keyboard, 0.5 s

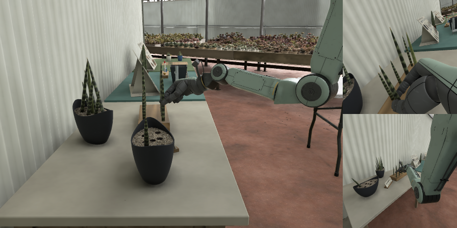R -36 301 1183, -79 58 -22, -28 0 96, 0, tips 19 41 148, 22 65 150, 8 52 87, -14 48 77. Base. Camera 437, -1 29 96, 100 2 0

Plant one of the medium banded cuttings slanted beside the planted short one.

> r33 s1 thumb 0 1 0 index 0 -2 0 middle 0 1 -7 ring 0 1 -5
